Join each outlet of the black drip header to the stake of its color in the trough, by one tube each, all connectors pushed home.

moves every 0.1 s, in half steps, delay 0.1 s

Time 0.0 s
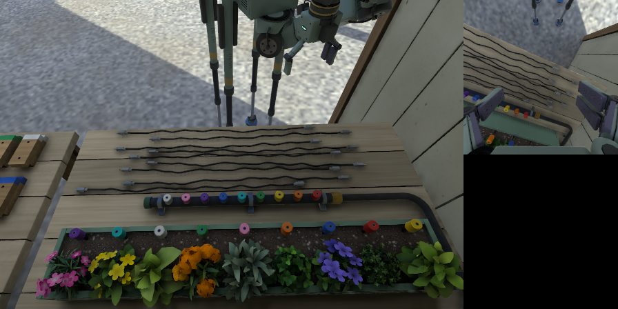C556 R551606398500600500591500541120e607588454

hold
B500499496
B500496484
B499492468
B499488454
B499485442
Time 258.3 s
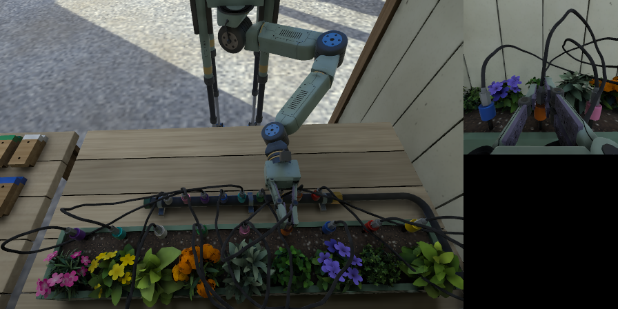C556 R529634298502495400400501498012e578616432

hold
R500538500
R500524500
R500512500
R500502500
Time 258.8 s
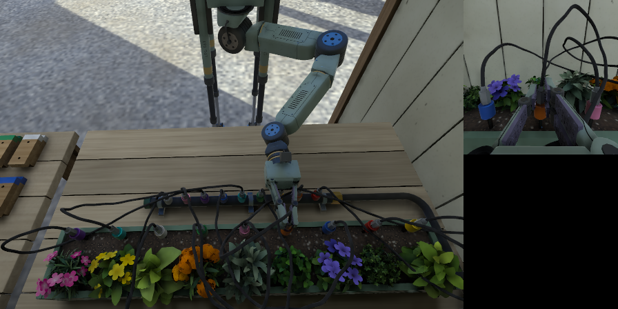C556 R529634298502497400400500498012e578616432

R501498502
hold
hold
hold
hold
R499508503
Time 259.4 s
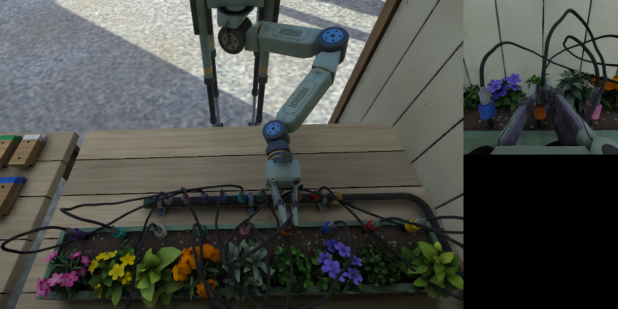C556 R530634298501500400400500499012e578613432

R499518503
R499526503
R501536502
R501546502
R500554500
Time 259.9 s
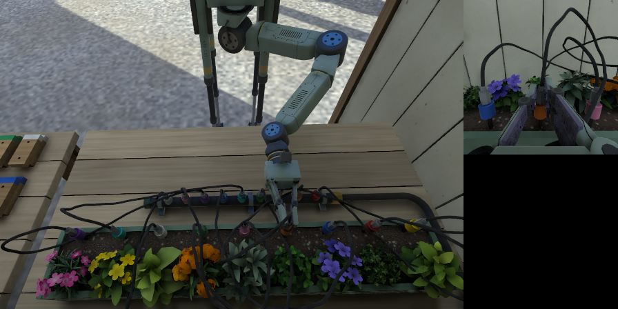C556 R529634298502496400400500498012e578616432

R500554500
R500552500
R500536500
R500522500
R500508500
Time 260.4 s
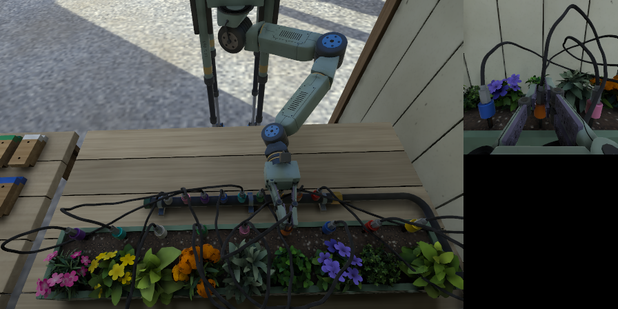C556 R529635298502496400400500498012e578617432

R501496502
R499494503
hold
hold
hold
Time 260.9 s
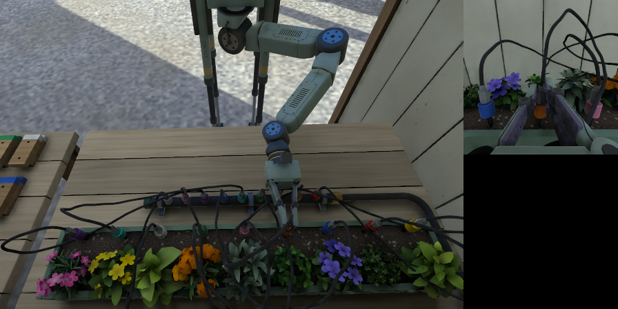C556 R530635298501500400400500499012e578613432

hold
R500498500
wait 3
R501498502500500500524
hold
hold
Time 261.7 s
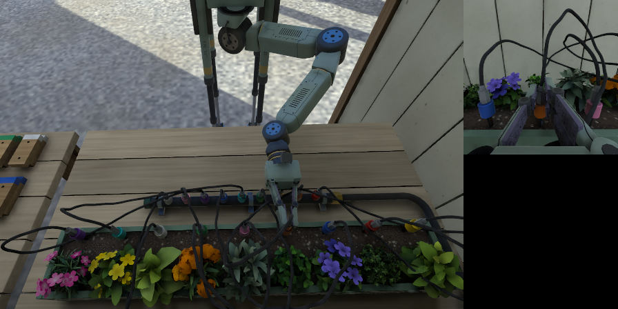C556 R530635298501501400400500499012e578613432

hold
hold
hold
R499500503
R498496513
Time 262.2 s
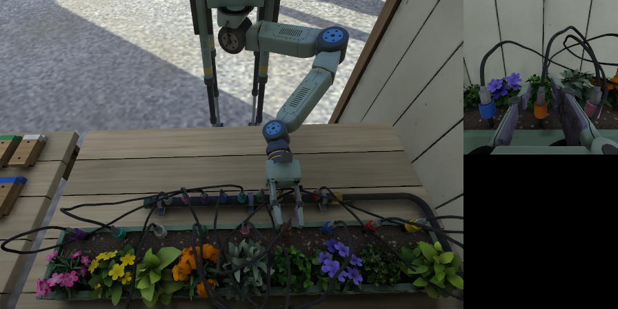C556 R530635298501500400400500499036e578613432

R500490525
R500482538
R500472549
R500458555
R500442557
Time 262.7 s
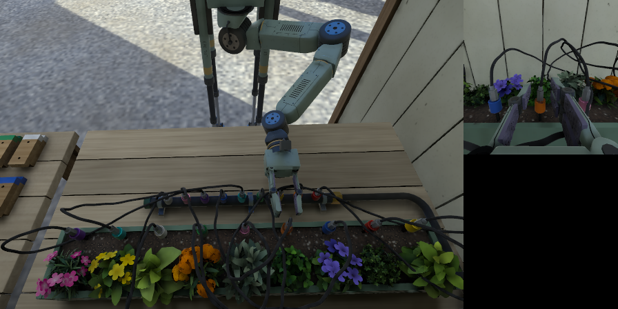C556 R529631306501500400400500499036e580609438

R499428553
R498418551e506454555
R500410549e508470556
R500404549e510484556
R500404549e513496551
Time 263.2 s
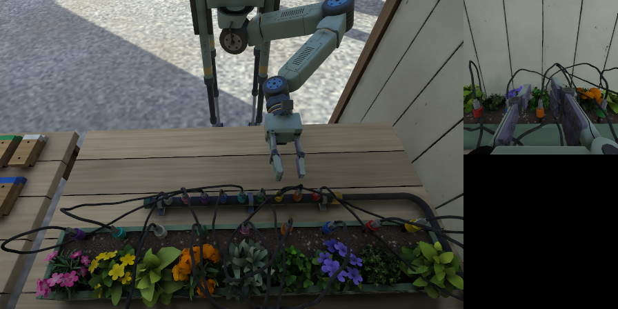C556 R529614319501501400400500499036e582596453

R501412546e509494545
R501424540e507496538
R499440534e502494531
R501456527e504500524
R501466521e507508515
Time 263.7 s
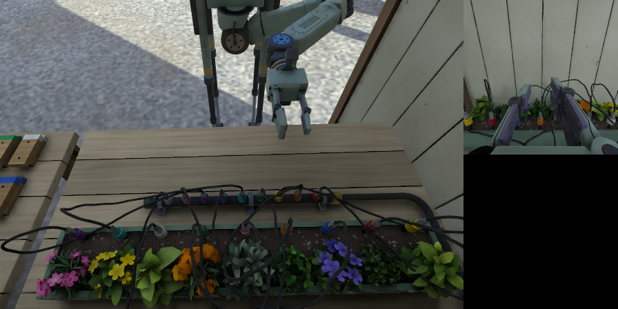C556 R529590332501501400400500499036e584593465

R500480513e507510508
R500490506e501502504
Re501500502
hold
hold
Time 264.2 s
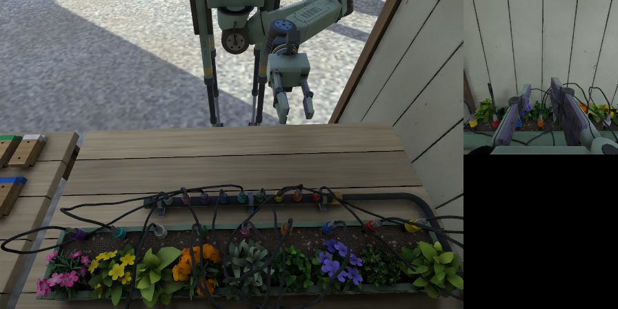C556 R529584336501500400400500499036e585594467

hold
hold
hold
hold
hold
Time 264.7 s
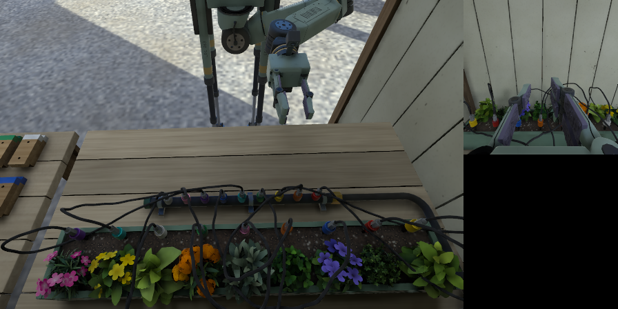C556 R529584336501500400400500499036e585594467

hold
hold
hold
hold
hold
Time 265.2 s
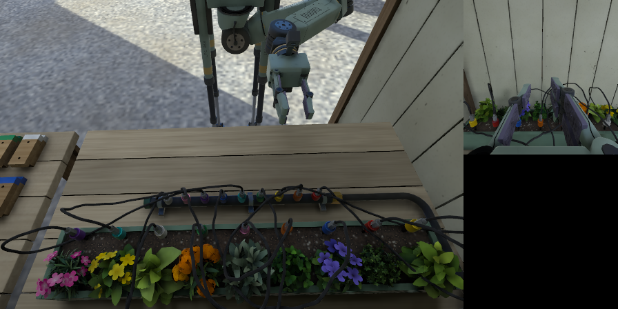C556 R529584336501500400400500499036e585594467

done
